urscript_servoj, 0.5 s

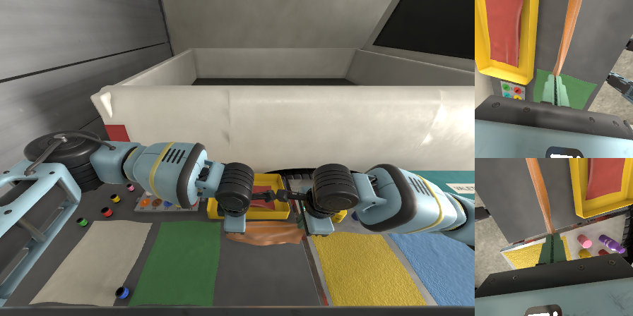R joints 78 49 -74 132 68 -97 -9, 354 -189 186, 15 0 -99, 99 -3 15, 2. L joints 101 15 -99 114 76 -84 9, 361 4 187, 17 0 -99, -98 4 -17, 2. Torso joints 501. Base. Head 0 40. Camera 121 0 635, 77 0 -64, 0 -100 0
servoj([1.3537, 0.8575, -1.2888, 2.3100, 1.1876, -1.6898, -0.1635]) # right
rq_move(250) # right
servoj([1.7693, 0.2568, -1.7239, 1.9946, 1.3323, -1.4670, 0.1500]) # left
rq_move(250) # left
set_torso([0.501])
set_base([0.000, 0.000, 0.0000])
set_head([-0.0014, 0.6975])

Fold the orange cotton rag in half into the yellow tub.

servoj([1.4631, 0.7664, -1.2713, 2.1360, 1.1822, -1.6934, -0.2736]) # right
rq_move(254) # right
servoj([1.8381, 0.2965, -1.6912, 1.8839, 1.3347, -1.4698, 0.0224]) # left
rq_move(255) # left
set_head([-0.0031, 0.6973])
